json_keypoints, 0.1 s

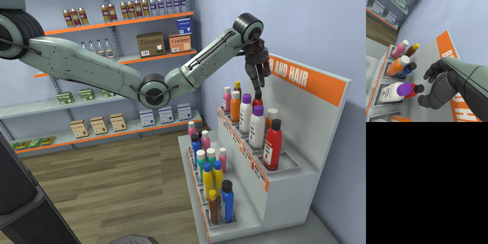R 692 -435 449, 8 -24 -97, 94 34 0, 50, tips 20 22 148, 31 91 150, 8 91 150, -13 49 79. Base. Camera -33 -722 748, 60 62 -50, 66 -74 -12
{"arm": {"points": [682.3, -405.7, 565.3, 659.2, -446.8, 449.5, 725.5, -423.2, 449.3], "thumb": [19.7, 21.6, 148.4], "index": [30.6, 91.1, 150.3], "middle": [8.4, 91.0, 149.8], "ring": [-13.3, 48.7, 79.3]}, "base": [0.0, 0.0, 0.000]}

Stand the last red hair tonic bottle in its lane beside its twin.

{"arm": {"points": [682.8, -406.4, 553.8, 666.7, -444.9, 437.9, 718.9, -426.3, 437.7], "thumb": [19.7, 30.3, 148.4], "index": [30.6, 81.3, 150.3], "middle": [8.4, 82.2, 149.8], "ring": [-13.2, 48.7, 79.0]}, "base": [-0.2, 0.0, -0.001]}
